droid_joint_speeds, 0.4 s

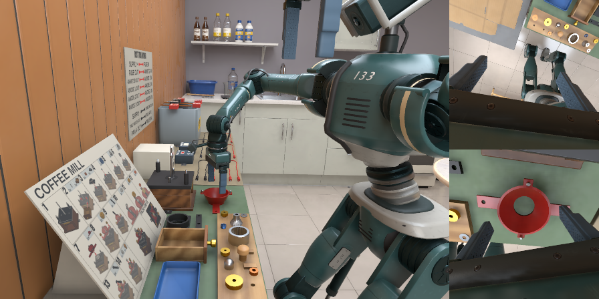R joints 95 62 -121 114 -99 65 41, 390 -290 828, 0 0 -100, 21 -98 0, 105. L joints 145 53 -104 100 -51 113 -128, 350 261 1249, 0 0 -100, 0 -100 0, 110. Torso joints 387. Base. Camera 533 688 1224, -16 -95 -26, -99 16 3

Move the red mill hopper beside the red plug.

[-0.14, -0.06, -0.03, -0.09, -0.11, -0.13, 0.05, 0.05, 0.00, 0.00, 0.00, 0.00, 0.00, 0.00, 0.00, 0.00, 0.000, 0.000, 0.000, 0.000]
